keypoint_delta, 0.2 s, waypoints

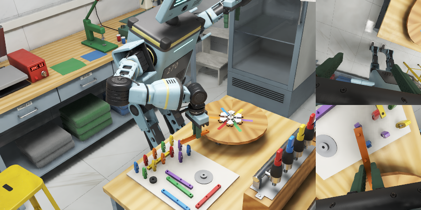R 93 912 1100, -1 100 -1, -47 0 88, 13. L 332 623 1642, 0 100 0, -62 0 -79, 110. Base. Camera 1023, -5 56 83, 100 8 0

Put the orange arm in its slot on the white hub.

R533492551488499511511499492 L500501500 B500500500
